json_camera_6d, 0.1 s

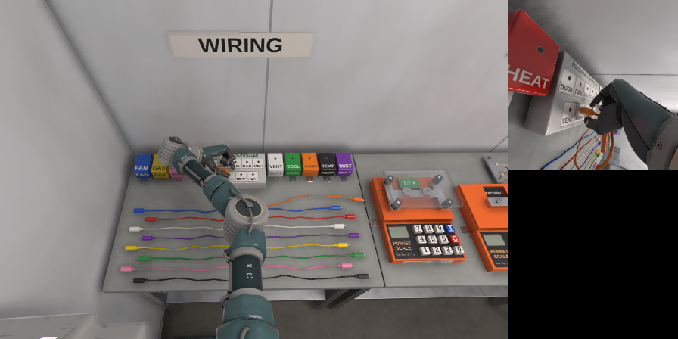R -84 3 995, 57 68 46, 49 -74 47, 10, tips 15 28 124, 15 65 125, 6 43 74, -10 40 66, -22 39 59. Base. Camera 910, 1 -54 -84
{"arm": {"position": [-0.084, 0.003, 0.995], "rotation": [-0.658, 0.043, 0.752, 0.488, -0.736, 0.469], "gripper": 0.010, "thumb": [0.015, 0.028, 0.124], "index": [0.015, 0.065, 0.125], "middle": [0.006, 0.043, 0.074], "ring": [-0.010, 0.040, 0.066], "little": [-0.022, 0.039, 0.059]}, "base": [0.000, 0.000, 0.000]}

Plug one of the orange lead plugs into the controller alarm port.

{"arm": {"position": [-0.090, 0.001, 0.998], "rotation": [-0.658, 0.043, 0.752, 0.488, -0.736, 0.469], "gripper": 0.010, "thumb": [0.015, 0.029, 0.124], "index": [0.015, 0.065, 0.125], "middle": [0.006, 0.043, 0.073], "ring": [-0.010, 0.040, 0.066], "little": [-0.021, 0.039, 0.059]}, "base": [0.000, 0.000, 0.000]}
